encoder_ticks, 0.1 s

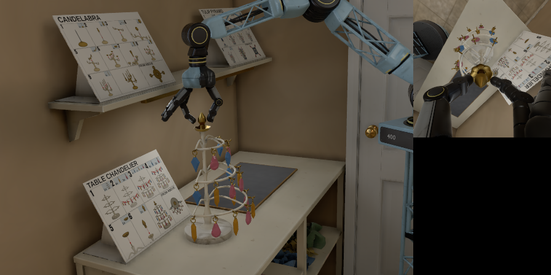R joints 48 45 39 70 -27 75 13, 774 -358 442, 0 0 -100, 92 -39 0, 37, tips 0 -32 176, 30 124 157, 0 28 178, -30 125 157. Torso joints 652. Base. Camera 1506 1060 788, -45 -85 -26, -88 48 -5
2591,2554,2490,2843,1739,2899,2195,37,0,-32,176,30,124,157,0,28,178,-30,125,157,652,0,0,2048

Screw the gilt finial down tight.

2617,2569,2542,2844,1703,2909,1948,37,0,-32,176,30,124,157,0,28,178,-30,125,157,652,0,0,2048
